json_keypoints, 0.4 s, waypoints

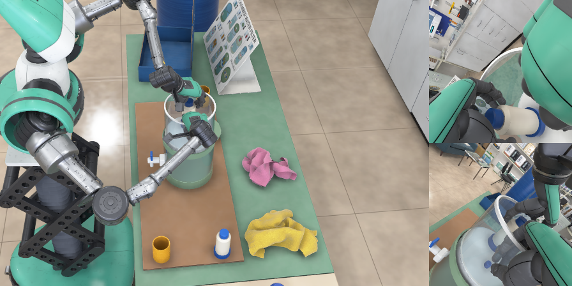R 450 -73 281, -1 28 -96, -15 95 28, 0, tips 15 39 124, 21 53 124, 5 49 124, -13 51 121, -27 62 109. L 457 45 299, -9 27 -96, -94 -33 -1, 51, tips 15 -14 124, 24 -80 125, 7 -80 125, -10 -41 66, -22 -40 59. Base. Camera 347 -1291 1536, 11 68 -72, 99 -10 5
{"right": {"points": [450.8, -106.2, 396.2, 451.6, -82.0, 278.2, 448.6, -63.1, 283.8], "thumb": [15.3, 39.3, 123.6], "index": [20.7, 53.3, 123.8], "middle": [4.6, 48.9, 124.3], "ring": [-12.6, 50.7, 120.7], "little": [-27.1, 61.7, 108.5]}, "left": {"points": [467.3, 12.6, 413.9, 423.1, 33.1, 298.6, 489.9, 56.8, 299.0], "thumb": [14.8, -13.7, 124.2], "index": [23.9, -79.7, 125.2], "middle": [6.7, -79.6, 125.3], "ring": [-9.7, -40.5, 65.8], "little": [-21.5, -39.5, 59.2]}, "base": [0.0, 0.0, 0.000]}

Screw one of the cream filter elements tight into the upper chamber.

{"right": {"points": [450.7, -107.2, 396.5, 451.5, -82.3, 278.7, 448.5, -63.4, 284.3], "thumb": [17.8, 73.0, 105.7], "index": [19.8, 31.3, 110.8], "middle": [4.9, 40.9, 119.3], "ring": [-11.3, 45.0, 118.3], "little": [-26.9, 61.7, 108.5]}, "left": {"points": [470.0, 13.9, 413.2, 437.7, 38.2, 298.0, 480.4, 53.5, 298.1], "thumb": [14.8, -26.5, 124.3], "index": [23.9, -67.1, 125.2], "middle": [6.5, -67.3, 125.3], "ring": [-9.7, -40.6, 65.3], "little": [-21.3, -39.5, 58.8]}, "base": [0.2, 0.1, 0.000]}
